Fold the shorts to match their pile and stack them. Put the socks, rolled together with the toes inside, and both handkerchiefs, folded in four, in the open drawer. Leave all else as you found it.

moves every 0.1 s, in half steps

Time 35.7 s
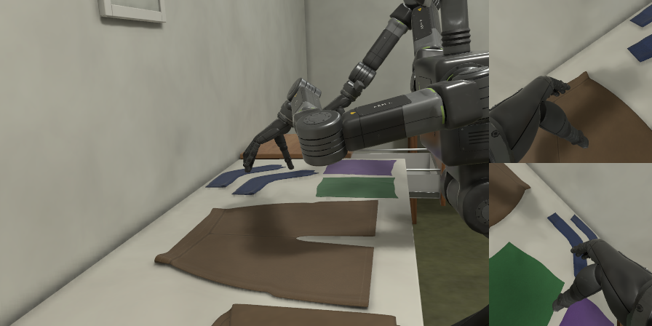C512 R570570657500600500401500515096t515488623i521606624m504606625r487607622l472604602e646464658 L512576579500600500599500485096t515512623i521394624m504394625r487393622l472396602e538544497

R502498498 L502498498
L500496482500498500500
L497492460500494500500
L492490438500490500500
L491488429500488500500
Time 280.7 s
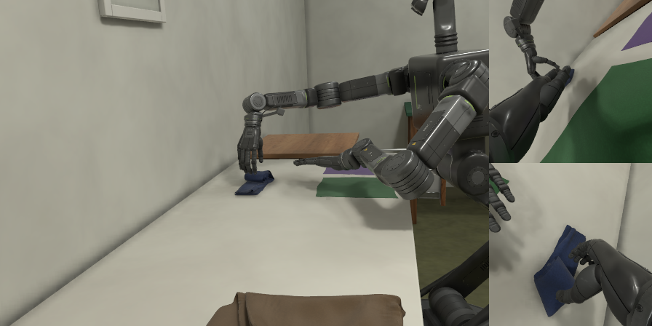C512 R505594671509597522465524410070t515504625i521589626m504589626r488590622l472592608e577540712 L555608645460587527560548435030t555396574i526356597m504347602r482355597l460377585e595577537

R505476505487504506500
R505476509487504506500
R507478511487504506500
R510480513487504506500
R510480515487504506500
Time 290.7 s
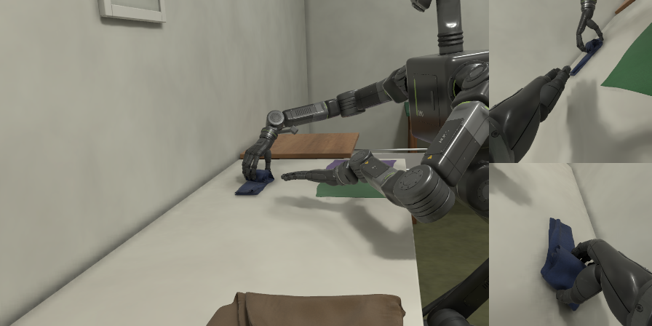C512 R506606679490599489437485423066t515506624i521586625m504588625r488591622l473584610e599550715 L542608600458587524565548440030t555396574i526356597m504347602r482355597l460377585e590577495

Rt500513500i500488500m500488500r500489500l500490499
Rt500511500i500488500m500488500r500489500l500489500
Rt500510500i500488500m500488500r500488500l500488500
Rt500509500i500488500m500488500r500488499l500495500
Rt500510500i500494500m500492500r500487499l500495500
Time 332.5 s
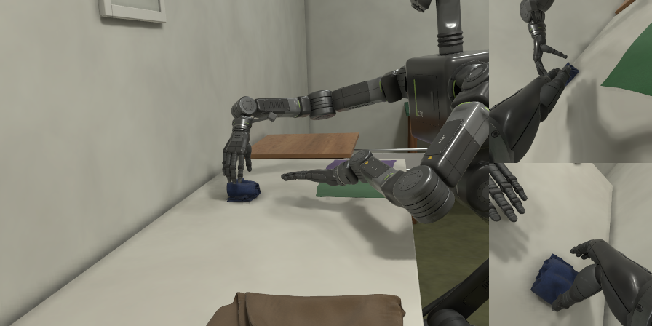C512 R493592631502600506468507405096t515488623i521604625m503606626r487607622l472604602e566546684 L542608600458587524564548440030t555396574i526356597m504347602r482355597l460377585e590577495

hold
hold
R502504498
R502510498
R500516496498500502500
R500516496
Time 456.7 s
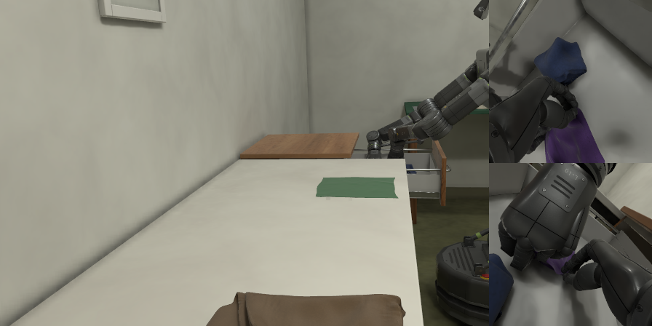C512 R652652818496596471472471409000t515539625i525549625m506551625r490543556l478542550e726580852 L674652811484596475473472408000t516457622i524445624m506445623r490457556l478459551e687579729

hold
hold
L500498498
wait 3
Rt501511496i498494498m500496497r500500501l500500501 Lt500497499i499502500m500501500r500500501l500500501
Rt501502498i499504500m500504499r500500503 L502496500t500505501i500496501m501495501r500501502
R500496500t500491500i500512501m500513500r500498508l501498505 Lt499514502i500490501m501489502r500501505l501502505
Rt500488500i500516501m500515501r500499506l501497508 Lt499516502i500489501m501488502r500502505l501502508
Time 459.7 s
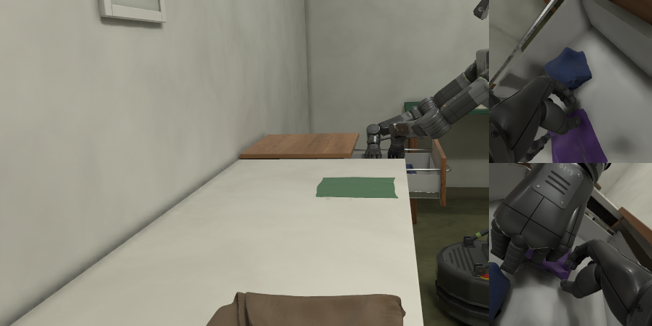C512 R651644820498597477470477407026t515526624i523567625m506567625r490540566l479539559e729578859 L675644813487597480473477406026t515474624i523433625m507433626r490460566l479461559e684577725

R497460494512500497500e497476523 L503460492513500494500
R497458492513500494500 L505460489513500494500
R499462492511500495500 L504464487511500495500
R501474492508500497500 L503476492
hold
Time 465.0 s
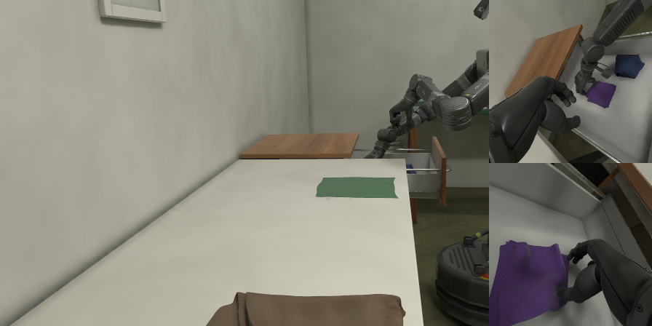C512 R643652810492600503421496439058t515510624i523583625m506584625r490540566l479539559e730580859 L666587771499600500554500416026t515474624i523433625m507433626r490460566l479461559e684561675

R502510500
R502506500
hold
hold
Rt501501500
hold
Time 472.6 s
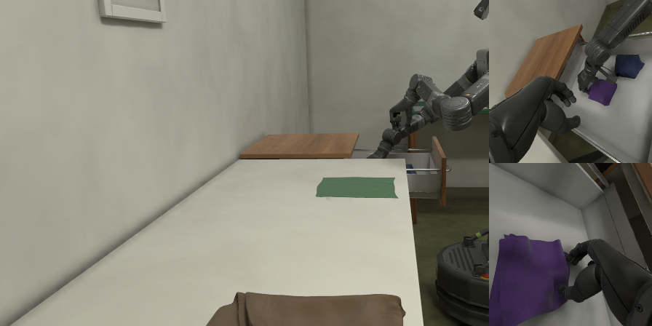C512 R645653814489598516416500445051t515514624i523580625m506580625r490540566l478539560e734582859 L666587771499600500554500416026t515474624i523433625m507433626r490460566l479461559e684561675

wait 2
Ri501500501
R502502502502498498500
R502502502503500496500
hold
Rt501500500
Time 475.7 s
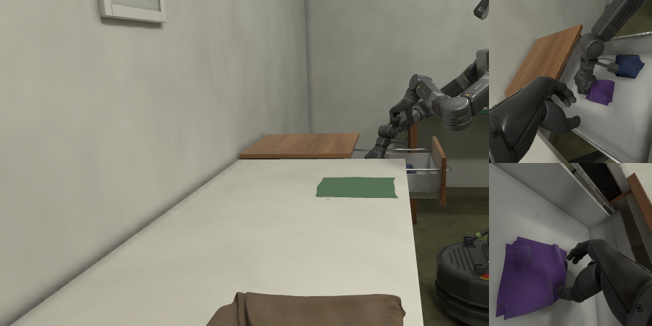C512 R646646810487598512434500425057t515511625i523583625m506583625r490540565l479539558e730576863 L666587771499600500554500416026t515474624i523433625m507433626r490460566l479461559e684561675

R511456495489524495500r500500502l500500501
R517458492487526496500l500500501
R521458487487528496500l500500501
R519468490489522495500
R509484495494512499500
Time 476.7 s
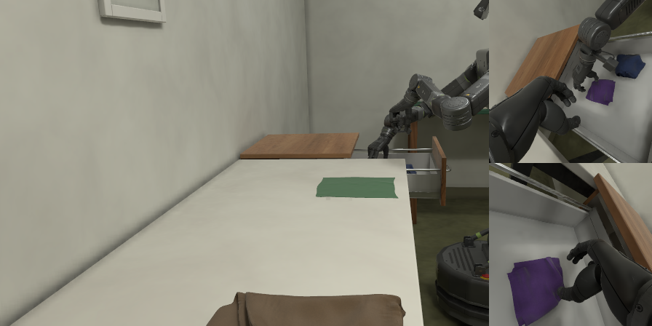C512 R650634808494600503417497445054t515512624i523581625m506581625r490540566l479539559e735577867 L665586770500600500556500417027t515474624i523432625m507432626r490460566l479461559e684561675

R507432495498520496500t500511500i500488500m500488500 L479494478500480500500
R509420495498524496500t500507500i500497500m500493500 L476494473500476500500
R508414497497526494500t500504500i500499500m500499500r500500499e487478510 L472494471500472500500
R508412497497528494500t500499500i500498500m500499500e483476506 L470494471500470500500
R510416499497532494500t500503500i500495500m500497500e482478500 L468494472500470500500
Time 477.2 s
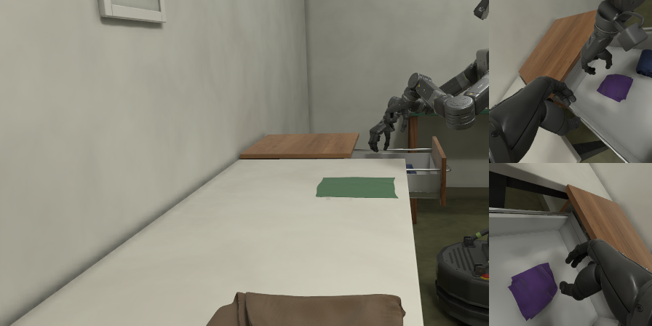C512 R652615807498600502407499463037t515521624i523573625m506573625r490540566l479539559e733573869 L658586764500600500572500431030t515476624i523431625m507431626r490460566l479461559e685560672

R510420499498534496500t500501500i500499500m500499500e481484496 L468496472500470500500
R510426499498536496500t500506499i500498499m500498499l500500499e479486493 L469498474500470500500
R510430501498538498500t500502500i500499500m500499500l500500501e476486489 L467498474498472500500
R511436507500538500500t500503500i500497500m500498500l500501500 L469498476498476500500
R511442509500538500500t500500501i500500501m500499501l500500501 L471498477500476502500
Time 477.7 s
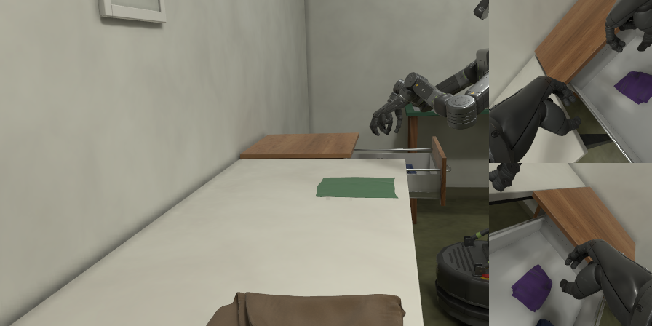C512 R655595807500600500400500500029t515525624i523569625m506569625r490540566l479539559e728569867 L649585756500600500588500453030t515476624i523431625m507431626r490460566l479461559e686559670

R511452509500536500500t500502500i500499500m500499500 L473498481500478502500
R509458511502532500500t500499500i500501500m500500501 L474496483500478500500
R509466511502528498500 L478496489500482500500
R507474511500526498500 L481498490500484500500
R507482509500518500500m500500499 L487498492498488500500
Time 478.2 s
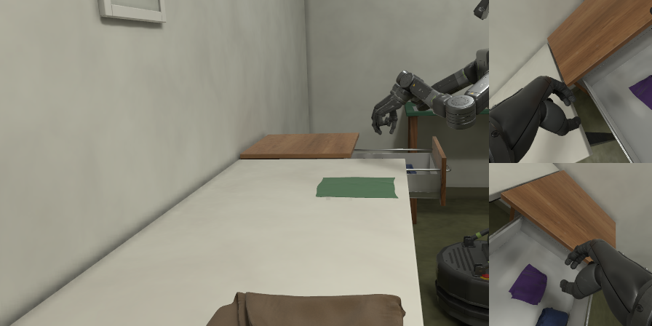C512 R656586810501600500404501527030t515524624i523569625m506569626r490540566l479539560e723567864 L642585752500600500595500469030t515476624i523431625m507431626r490460566l479461559e686559671

R504490503500508500500m500500499
L502498500500498502500
L502498502
hold
B500502500
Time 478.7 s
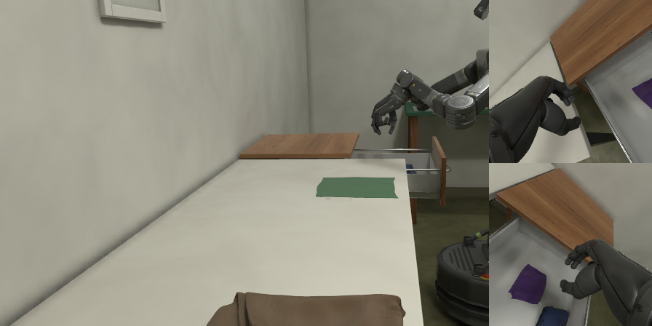C512 R657585810501600500404501528030t515524624i523570625m506569625r490540566l479539560e723566863 L642585752500600500596500471030t515476624i523431625m507431626r490460566l479461559e685559671

B500509500
B501519500
B502529499
B502538499
B502545499
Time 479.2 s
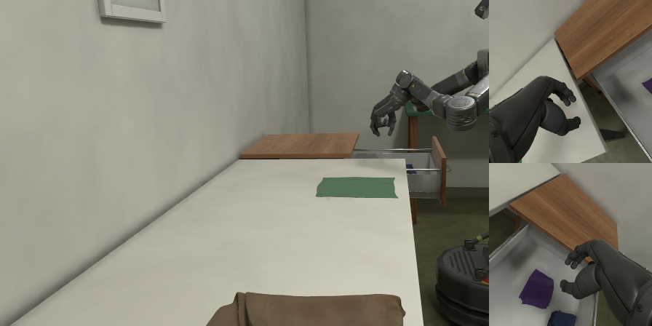C512 R653585800501600499404501529030t515524624i523570625m506569625r490540566l479539560e719566853 L638585742500600500596500471030t515476624i523431625m507431626r490460566l479461559e682559661

B502552499
B503557499
B503561499
B503565499
B503566498
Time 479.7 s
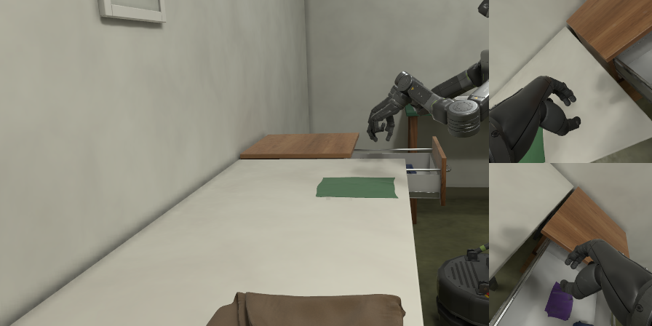C512 R643585772501600500404501529030t515524624i523570625m506569625r490540566l479539560e709566824 L628585714500600500596500471030t515476624i523431625m507431626r490460566l479461559e671559632

B503565498
B503562499
B502557499
B502552499
B502546499
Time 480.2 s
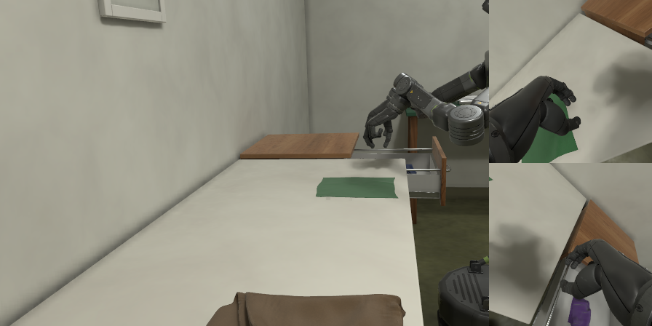C512 R633585741501600500404501529030t515524624i523570625m506569625r490540566l479539560e699566794 L617585684500600500595500470030t515476624i523431625m507431626r490460566l479461559e660559603

B502538499
B502530499
B501521500
B500510500
B501506500
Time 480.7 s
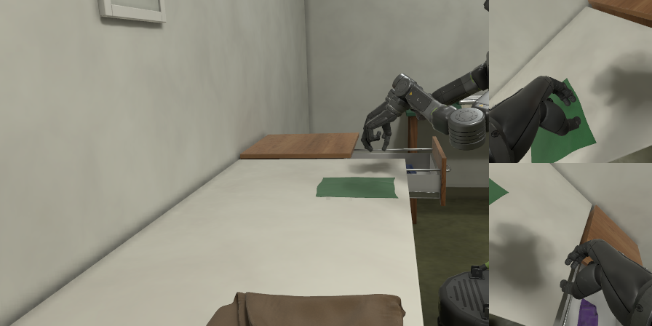C512 R628585728501600500404501530030t515524624i523570625m506569625r490540566l479539560e695566781 L612585670500600500595500470030t515476624i523431625m507431626r490460566l479461559e655559590

B503512500
B506523500
B510535500
B513546501
B514555501
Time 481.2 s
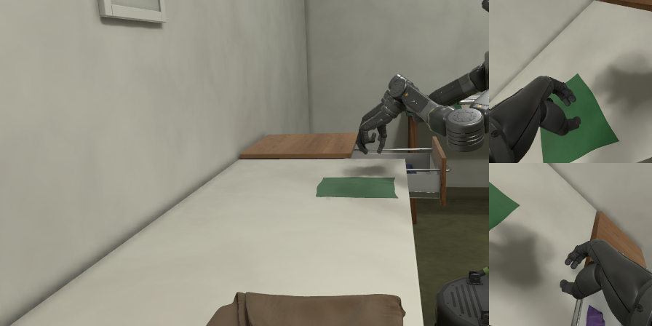C512 R618585714501600500404501529030t515524624i523570625m506569625r490540566l479539560e686566769 L603585656500600500595500470030t515476624i523431625m507431626r490460566l479461559e647559577

B515558501
B516561501
B516560501
B515557500
B514551500
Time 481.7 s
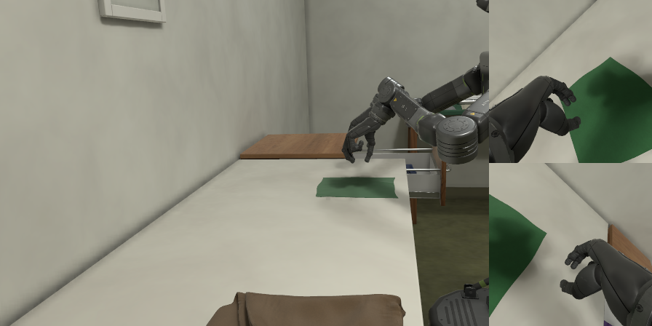C512 R601585686501600500404501529030t515524624i523570625m506569625r490540566l479539560e669566741 L586586628500600500595500470030t515476624i523431625m507431626r490460566l479461559e630559549

B512545501
B509535501
B506524500
B503512500
hold
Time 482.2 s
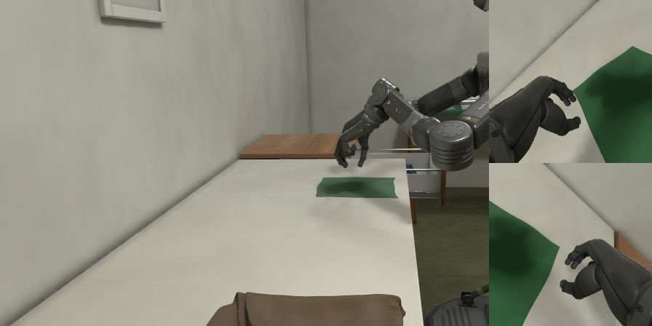C512 R594585673501600500404501529030t515524624i523570625m506569625r490540566l479539560e661566727 L578585615500600500596500470030t515476624i523431625m507431626r490460566l479461559e621559535

hold
hold
hold
hold
hold
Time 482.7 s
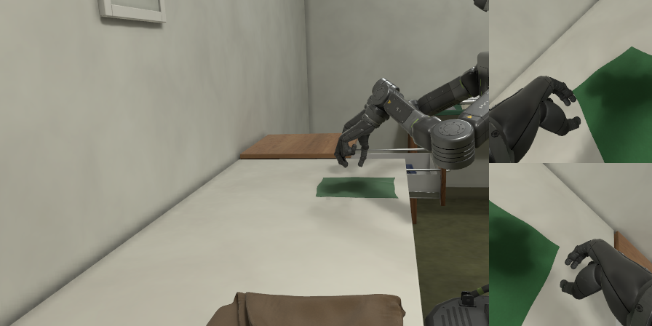C512 R594585674501600500404501529030t515524624i523570625m506569625r490540566l479539560e660566727 L578585616500600500596500470030t515476624i523431625m507431626r490460566l479461559e622559535

hold
hold
R503510494 L506510499t500499500m500501500
R504524483500498500500t500504500i500498500m500498500l500500499 L510524497500498500500t501494499i500502500m499503499
R507536477500496500500t500502500 L511534495500496500500t500498500m500502500
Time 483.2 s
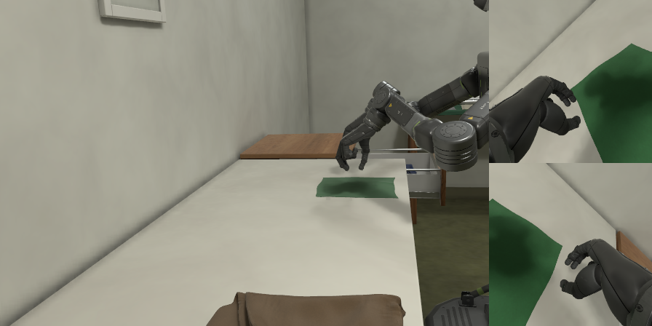C512 R594589671501600500404501528028t515526624i523569625m506568625r490540566l479539560e660568726 L579589615500600500596500471026t515473624i523431625m506433625r490460566l479461559e623560534

R505540479500496502500t500503500m500499500 L511538495500496500500t500497499i500501500m500502499
R506544483500496502500t500507498i500496499m500497499r500501498l500501499 L511544495500496500500t500502500i500501500m500499500
R504546487t499500500i500499500m500500501r500500501l500500501 L510546497500496500500
R503546492498498500500t500498500 L506546499m500499500
R502546498t500496501 L502544500500498500500
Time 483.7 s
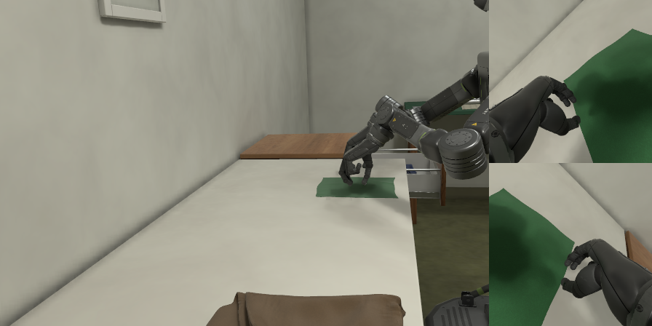C512 R595600668500600500403500526023t515528624i523566625m506567626r491540566l478539560e663573724 L581600614500600500597500474026t515474624i523433625m506432625r490460566l479461559e627565532

R504540500500498502500i500501500 L502540500
R502532502m500500499 L502532502
R502518502500500500500 L502518502
hold
R502498500
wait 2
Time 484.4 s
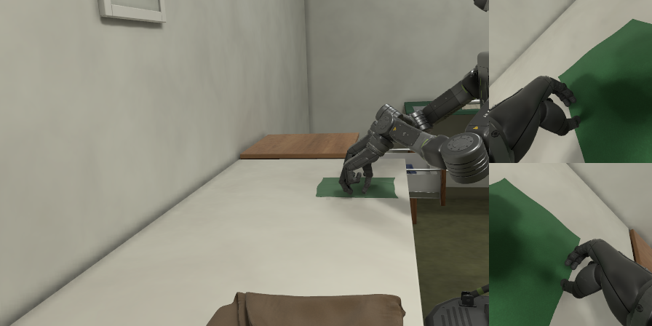C512 R595607668500600500403500525026t515526624i523567625m506567625r491540566l478539560e666576723 L581607614500600500597500475026t515474624i523433625m506433625r490460566l479461559e629568532

R502500502 L502500500
R502502502 L502502500
R502504502 L502504502
R502504502 L502504502
R502504502 L502504502
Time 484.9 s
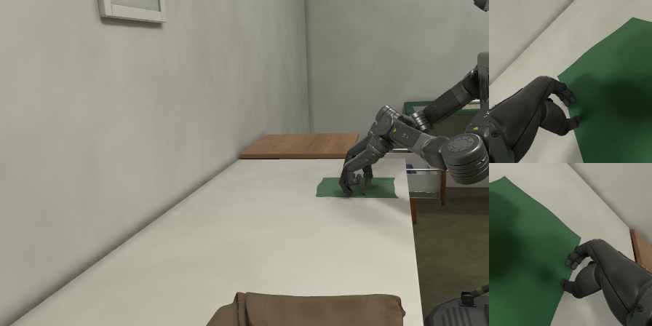C512 R595608668500600500403500525026t515526624i523567625m506567625r491540566l478539560e666577723 L581608614500600500597500475026t515474624i523433625m507433625r490460566l479461559e629568532

R502504502 L502504500
R502504500
R502506500 L504504500
hold
L502504502
Lt500500501
hold
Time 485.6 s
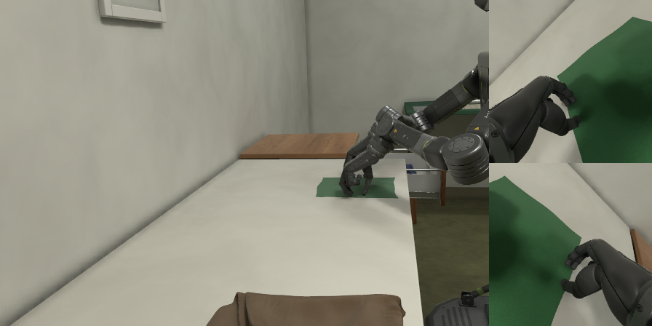C512 R595608668500600500403500525026t515526624i523567625m506567625r491540566l478539560e667577723 L581609614500600500597500475026t515473624i523433625m506433625r490460566l479461559e629568532

Rt501502500i500498500m500498500 Lt500499500i500502500m500502500
Rt500504500i500496500m500496500 Lt500495500i500504500m500504500
Ri500496500 Li500504500
R502504502t500504500i500496500m500496500 Li500504500m500504500
Rt500504500i500496500m500496500 Lt500496500i500505500m500504500
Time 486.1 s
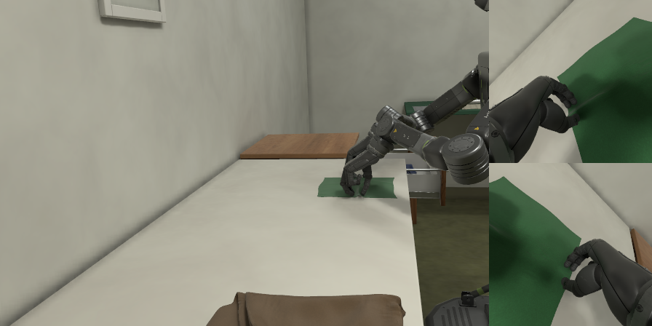C512 R595608668500600500403500525018t515530624i523563625m506563625r491540566l478539560e667577723 L581608614500600500597500475017t515469624i523438625m506437625r490460566l479461559e629568532

R500504502i500496500m500496500 L500502500t500496500m500504500
Rt500503500i500495500m500496500 Lt500496500i500505500m500504500
Rt500504500i500495500m500496500 Lt500496500i500505500m500504500
Ri500495500m500496500 L502504500t500496500i500505500m500504500
Rt500504500i500495500m500496500 Lt500496500i500506500m500505500
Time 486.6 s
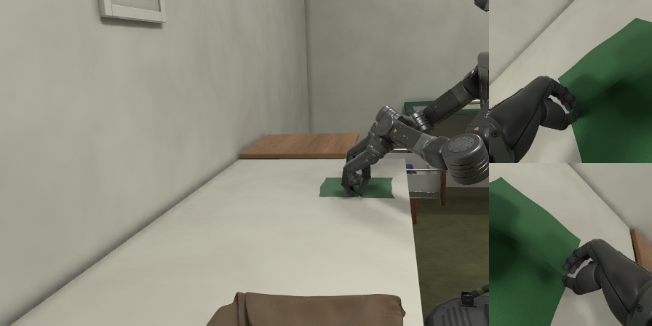C512 R595608668500600500403500525007t515534624i524556626m506557625r491540566l478539560e666577723 L581608614500600501597500475004t515463624i524445626m506443625r490460566l479461559e629568532

Rt500504500i500495500m500496500 Lt500496500i500505500m500505500
Rt500504500i500494500m500496500 Lt500496500i500506499m500505500
Rt500504500i500494499m500496500 Lt500495500i500506499m500505500
Rt500504500i500494498m500496500 Lt500499500m500506500
Rt500504500i500496499m500495500 Li499506498m500506499
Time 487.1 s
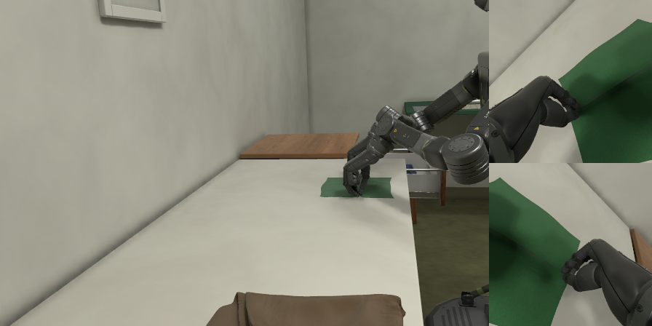C512 R595608668500600500403500525000t515539624i524549625m506551625r491540566l478539560e667577723 L581608614500600501597501475000t515463625i525449626m507448626r490460566l479461559e629568532

Rt500505500m500495500 L502504500t500492498m499504498
Rt500506500 Lt501486496i498505498m499504497r500500498l500500498
Rt500505499i499498499m500498499 Lt501482494i497507497m499506496r500500497
Rt501510497i498495499m500496498r500500498l501501498 Ll501500497
Rt501514495i497494498m499494497r500500497 Lt501484495r500500497
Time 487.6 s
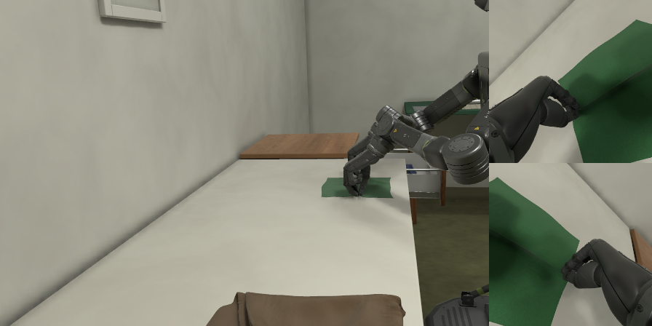C512 R595608668500600500403500525000t515541625i524548625m507548625r491540565l479539559e666577723 L581608614500600501597500475000t515462625i525449626m507449626r490460563l479461557e629568532

Rt501514495i498493498m499494497l501500497 Lr500500497l501499498
R502504502m499494497r500500497l501500497 Ll500500498
Rr500500497 Lr500500497l500500498
Rl500500498 Ll500500498
R500504502r499500497l500500498 Lr500499497l500499498
Rl500500498 Ll500499498
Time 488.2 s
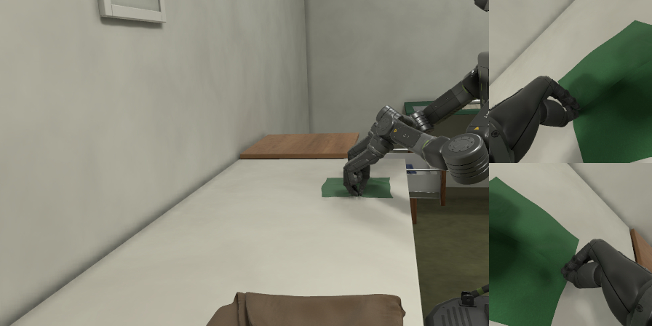C512 R595608668500600500403500525000t515543624i525546624m506547625r491540561l479539555e667577723 L581608614500600501597500475000t516462625i525449626m507448626r490460559l479460554e629568532

Rr500500497l500501498 Ll500499498
R502506502r500501497l500501498 Lr499499498
Rl500501498 Ll500499499
Rl500501498 Lr499499499l500499499
R500504502r500501499 Lr500498499
Rl500501499
Rr500502499
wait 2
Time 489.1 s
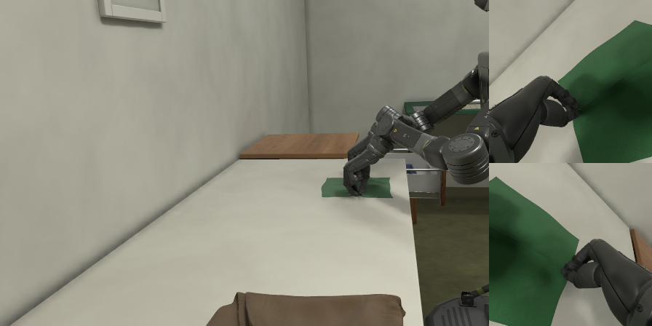C512 R595608668500600500403500525000t515543624i525546624m506547625r490542556l478542551e667577723 L581608614500600501597500475000t516462625i525449626m507448626r490457556l478458551e629568532

R502494500 L502494502498500500500
R502482500r499501500 L502484502
R500474500 L502476502
R502470500i497495498 L502470502
R504470500 L504468501
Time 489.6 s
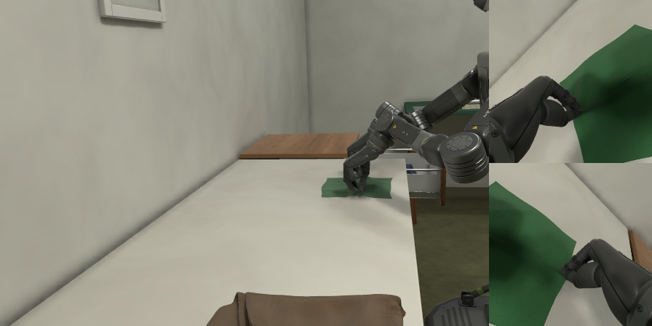C512 R595604668500600500403500525000t515543624i524547624m506547625r490543556l478542551e665576723 L581604614500600500597500475000t515461625i525449626m507449626r490457556l478458551e628567533

R504470500 L504470501
R504472500t500500499i500501500m500502500 L506472499
R506474499t500500499i500503501m500503500r500498504l501499503 L504474500
R504482500t500501500r500498506l501498505 L504482500
Rt500505499i499501500m500500499r500498506l501498506
